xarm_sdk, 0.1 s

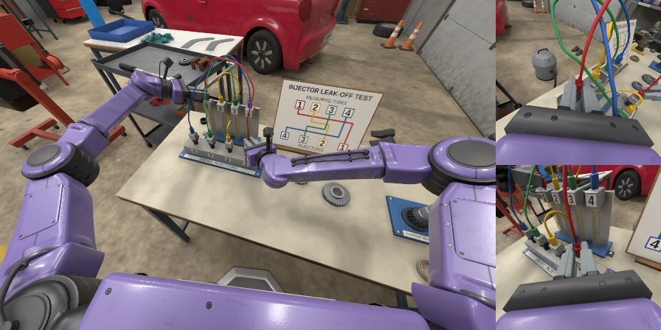R 569 49 144, 83 45 -32, 48 -88 0, 14. L 733 245 228, 48 -80 -35, -86 -51 -1, 14. Base. Camera 123 7 585, 61 6 -79, 10 -99 0
right.set_servo_cartesian([569.5, 49.2, 143.5, -179.2, -71.6, 27.8])
right.set_gripper_position(125)
left.set_servo_cartesian([733.4, 244.8, 228.2, -178.8, -69.4, -60.3])
left.set_gripper_position(125)
base.move(0.0, 0.0, 0.0)

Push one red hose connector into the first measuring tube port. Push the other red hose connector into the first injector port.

right.set_servo_cartesian([570.5, 49.3, 125.9, -178.8, -70.8, 27.5])
right.set_gripper_position(0)
left.set_servo_cartesian([733.5, 244.9, 211.2, -180.0, -68.8, -59.4])
left.set_gripper_position(0)
base.move(-0.1, 0.0, 0.0)
